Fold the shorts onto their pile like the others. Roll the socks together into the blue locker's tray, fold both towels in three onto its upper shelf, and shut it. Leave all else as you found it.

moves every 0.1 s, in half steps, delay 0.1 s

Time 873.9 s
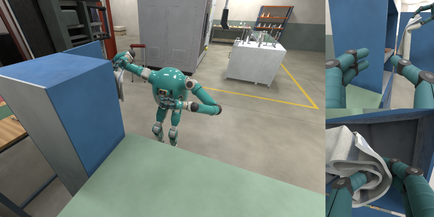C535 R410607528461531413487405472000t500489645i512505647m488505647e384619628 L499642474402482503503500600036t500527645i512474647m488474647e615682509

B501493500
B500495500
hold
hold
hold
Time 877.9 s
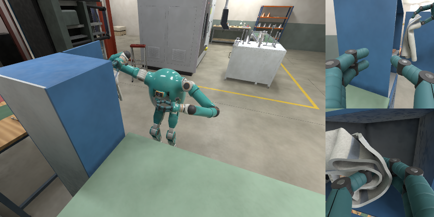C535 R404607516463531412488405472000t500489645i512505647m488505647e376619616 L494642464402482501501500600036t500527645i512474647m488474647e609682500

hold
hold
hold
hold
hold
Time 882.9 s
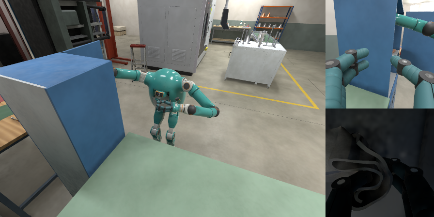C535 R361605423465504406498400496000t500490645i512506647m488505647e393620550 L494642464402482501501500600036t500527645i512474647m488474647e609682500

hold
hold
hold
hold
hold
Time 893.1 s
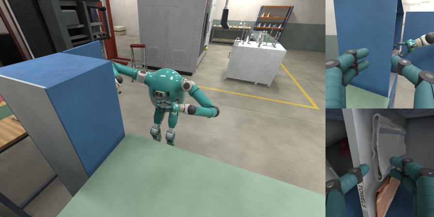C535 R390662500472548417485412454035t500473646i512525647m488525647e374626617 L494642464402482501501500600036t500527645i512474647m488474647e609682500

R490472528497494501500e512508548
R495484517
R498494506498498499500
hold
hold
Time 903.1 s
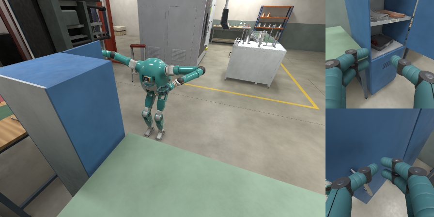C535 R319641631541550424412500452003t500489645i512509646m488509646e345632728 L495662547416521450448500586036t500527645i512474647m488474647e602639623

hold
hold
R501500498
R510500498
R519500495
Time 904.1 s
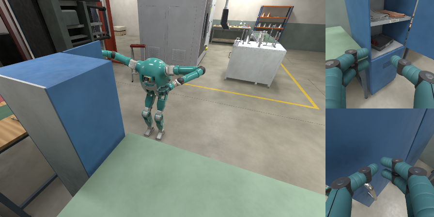C535 R327641629541550424412500452003t500489645i512509646m488509646e346632730 L495662547416521450448500586036t500527645i512474647m488474647e602639623

R525502493
R524500495
R524500495
R525500493
R525500491
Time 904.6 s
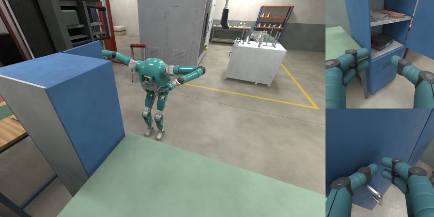C535 R333641627540550424412500453003t500490645i512509646m488509646e347633733 L495662547416521450448500586036t500527645i512474647m488474647e602639623

R532500490501502498500
R541500489501506498500
R547500487500506500500
R547500487500506500500e506508511
R545500486500506500500
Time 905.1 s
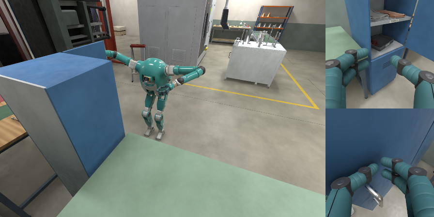C535 R344641624537550422410500457003t500489645i512509646m488509646e349633736 L495662547416521450448500586036t500527645i512474647m488474647e602639623

R545500486500506500500
R544500482500506500500
R546500478498506499500
R547500476498506499500
R549500477500506500500
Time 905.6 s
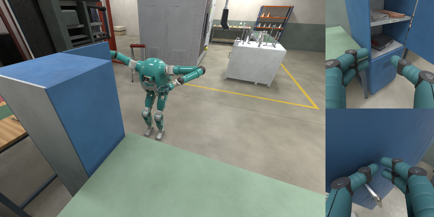C535 R356641619533550420407500462003t500489645i512509646m488509646e350632737 L495662547416521450448500586036t500527645i512474647m488474647e602639623

R549500477500506500500
R547500476500508500500
R546500474501508498500
R545500471500506500500
R542500468500506500500
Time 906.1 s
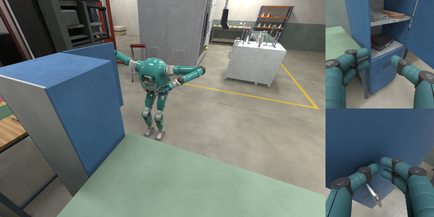C535 R369641612527550418405500468003t500489645i512509646m488509646e349628733 L495662547416521450448500586036t500527645i512474647m488474647e602639623

R542500468500508500500
R542500468500506500500
R541500469500506500500
R540500467500508500500
R539502464500508500500
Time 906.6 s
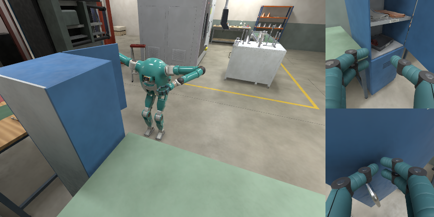C535 R381641603521550416403499475003t500489645i512509646m488509646e344624723 L495662547416521450448500586036t500527645i512474647m488474647e602639623

R538500462500506500500
R536500461501506498500
R536500461501508498500
R535500463500508500500
R534500460498506499500e492492427
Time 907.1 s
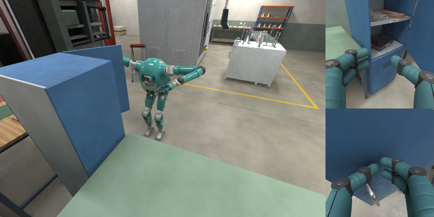C535 R390641593517551415402500481003t500489645i512509646m488509646e338624703 L495662547416521450448500586036t500527645i512474647m488474647e602639623

R532500459498506499500e494494426
R531498457500508500500e496494422
R529502456500508500500
R529500456500508500500
R529500458500506500500
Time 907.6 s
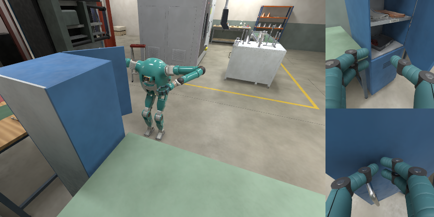C535 R398641581511550414401500487003t500489645i512509646m488509646e338622682 L495662547416521450448500586036t500527645i512474647m488474647e602639623

R525500456500506500500
R522500453500508500500
R523500451500508500500
R522500453499506502500
R522500453499506502500
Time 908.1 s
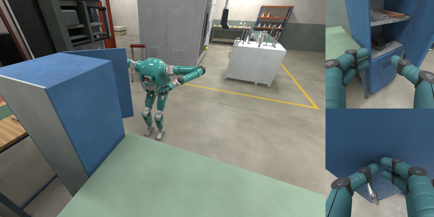C535 R405641567505550414400500494003t500489645i512509646m488509646e343622664 L495662547416521450448500586036t500527645i512474647m488474647e602639623

R522500453500506500500
R518500451500508500500
R515500450498508499500
R513500449498506499500
R512500451500506500500e529496458
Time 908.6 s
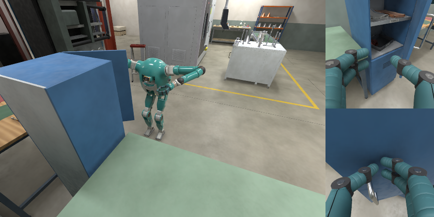C535 R409641555500550413400500500003t500489645i512510646m488509646e350623649 L495662547416521450448500586036t500527645i512474647m488474647e602639623

R512500451500506500500e530494460
R514500452500506500500
R510500454500506500500
R505498457498506499500
R503500458498506499500
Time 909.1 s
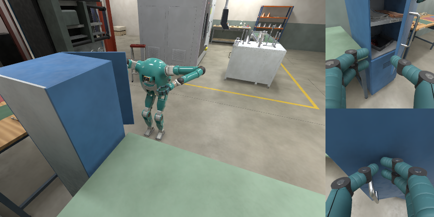C535 R412641541495550414400500506003t500489645i512509646m488509646e357622639 L495662547416521450448500586036t500527645i512474647m488474647e602639623

R502500460500506500500
R504500458500506500500
R504500458500506500500
R502500464
R499500471499504502500
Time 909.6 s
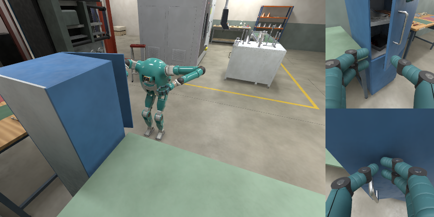C535 R413641530491551414401500511003t500489645i512509646m488509646e364623632 L495662547416521450448500586036t500527645i512474647m488474647e602639623

R497500475
R500500474498504499500
R500500474
R501500472500504500500
R499498471
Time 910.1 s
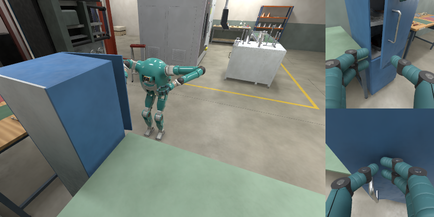C535 R413641523487550414401500515003t500489645i512509646m488509646e369624628 L495662547416521450448500586036t500527645i512474647m488474647e602639623

R498498473500504500500
R497500477
R498500480500502500500
R497500481500502500500
R499500482500502500500
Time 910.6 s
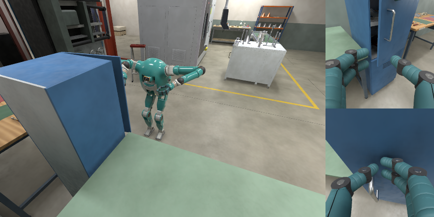C535 R412641517485550415401500517003t500489645i512509646m488509646e374624624 L495662547416521450448500586036t500527645i512474647m488474647e602639623

R499500482
R497500481498502499500
R497500481500504500500
R496500483
R499500482500502500500
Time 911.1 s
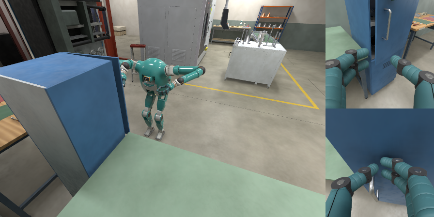C535 R411641512483551415402500519003t500489645i512509646m488509646e378625622 L495662547416521450448500586036t500527645i512474647m488474647e602639623

R496502483
R498500490499502502500
hold
hold
hold
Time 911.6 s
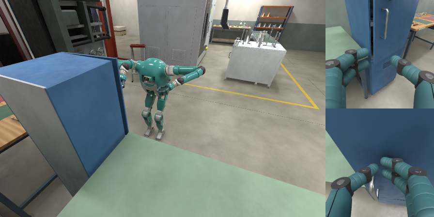C535 R411641510482550415402499520003t500489645i512509646m488509646e380625621 L495662547416521450448500586036t500527645i512474647m488474647e602639623

R497500492
R495500485
R494500482
R494500482
R496500483
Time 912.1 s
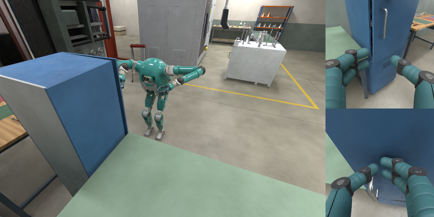C535 R410641506482550415402499520003t500489645i512509646m488509646e383625619 L495662547416521450448500586036t500527645i512474647m488474647e602639623

R495500485
R495500485
R495500485
R496500488
R496500490498500499500
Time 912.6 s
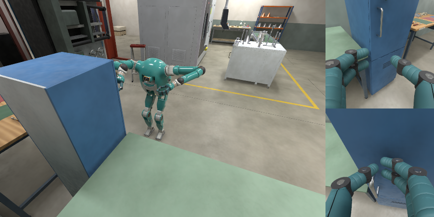C535 R409641502482550415402499520003t500489645i512509646m488509646e386626618 L495662547416521450448500586036t500527645i512474647m488474647e602639623

R497500492
R496500494
R499500493
R499500493
hold
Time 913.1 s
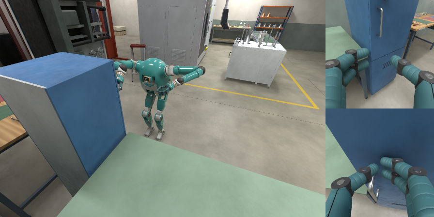C535 R408641501482550415402500520003t500489645i512509646m488509646e388627617 L495662547416521450448500586036t500527645i512474647m488474647e602639623

hold
Ri500501500
hold
R499500502t500495500i500506500m500505500 Lt500504500i500496500m500496500
R505500515t500487500i500517500m500513500 Lt500513500i500488500m500488500
R512498529t500479500i500523500m500521500 Lt500520500i500480500m500480500
R515498537t500475500i500525500m500526500 Lt500525500i500475500m500475500
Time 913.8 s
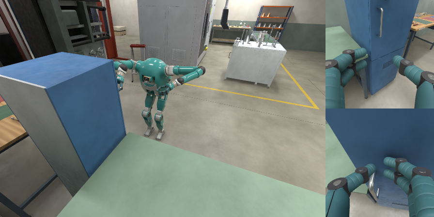C535 R410641505482550415402500520034t500474645i512526646m488524647e385626618 L495662547416521450448500586065t500542646i512460647m488460647e602639623

R514498538t500473500i500526500m500528500 Lt500526500i500472500m500473500
R515498537t500473500i500526500m500528500 Lt500527500i500474500m500473500
R515498537t500472500i500526500m500528500 Lt500520500i500479499m500479499
R515496537t500473500i500528500m500527500
R511498537t500483500i500517500m500517500 Lt500505499
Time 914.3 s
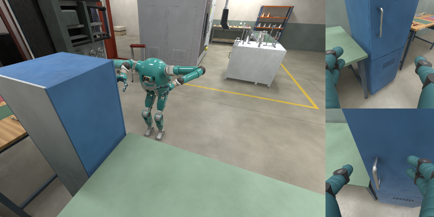C535 R413640514482549415402500520111t500435646i512563647m488563648e378624622 L495662547416521450448500586126t500573646i512427647m488427647e602639623

R497502538503500499500i500511499m500511499
R483508541t500495499e467490523
R475510539503500499500t500497500
R475510539503500499500t500498500
R477512540504502500500
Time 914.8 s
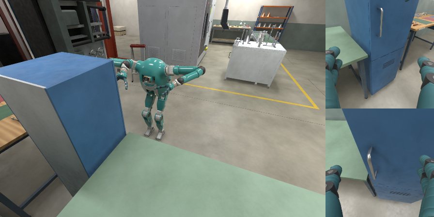C535 R409642525483551416402500520126t500424646i512573646m488574647e369623628 L495662547416521450448500586126t500575645i512426646m488426646e602639623

R477510540
R475508539503500499500
R474508541503500499500
R474508541
R475510539504500500500
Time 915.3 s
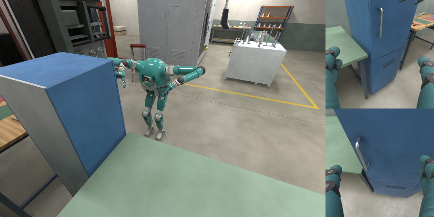C535 R402644536482553417402500521126t500425646i512573646m488574647e359623636 L495662547416521450448500586126t500575645i512426646m488426646e602639623

R475510539
R477510540
R475510539503502499500
R475510539
R475510539503500499500
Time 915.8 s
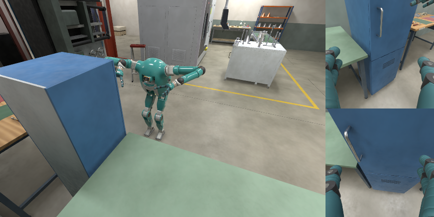C535 R395647547482555418402500522126t500425646i512573646m488574647e352624645 L495662547416521450448500586126t500575645i512426646m488426646e602639623

R477510540504500500500
R477508540
R474510541
R474510541503502499500e480496542
R475510539
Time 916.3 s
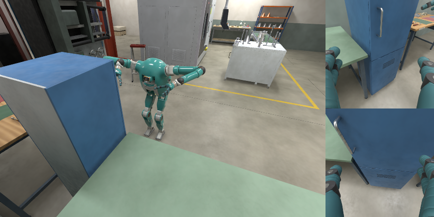C535 R388650560482557420403500522126t500425646i512573646m488574647e345624656 L495662547416521450448500586126t500575645i512426646m488426646e602639623

R477508540503500499500
R477510540
R474510541504500500500
R474510541
R477508540
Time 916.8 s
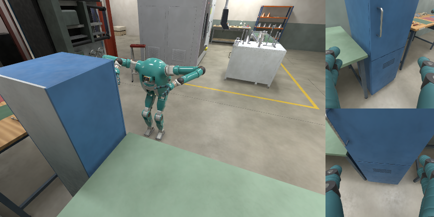C535 R382652570482559421403500522126t500425646i512573646m488574647e340625669 L495662547416521450448500586126t500575645i512426646m488426646e602639623

R477510540503502499500
R475510539
R475510539
R475510539503500499500
R475508539504500500500
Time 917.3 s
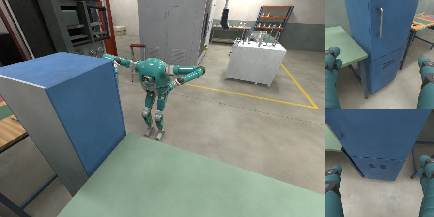C535 R375655581482560422403500523126t500425646i512573646m488574647e337625683 L495662547416521450448500586126t500575645i512426646m488426646e602639623

R477510540
R477510538
R485506524
hold
hold
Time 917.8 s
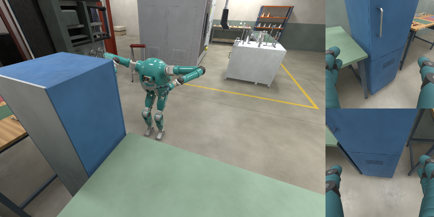C535 R371657588482561423403500523126t500425646i512573646m488574647e337626693 L495661547416521450448500586126t500575645i512426646m488426646e602639623

hold
hold
hold
hold
hold
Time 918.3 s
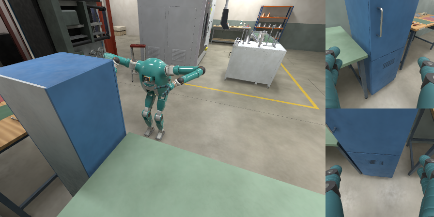C535 R371657588482561423403500523126t500425646i512573646m488574647e337626693 L495662547416521450448500586126t500575645i512426646m488426646e602639623

hold
hold
hold
hold
hold
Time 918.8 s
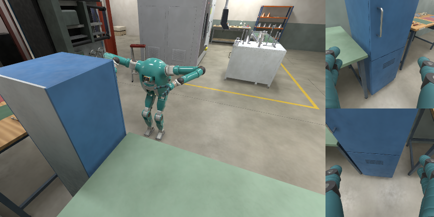C535 R371657588482561423403500523126t500425646i512573646m488574647e337626693 L495662547416521450448500586126t500575645i512426646m488426646e602639623

done
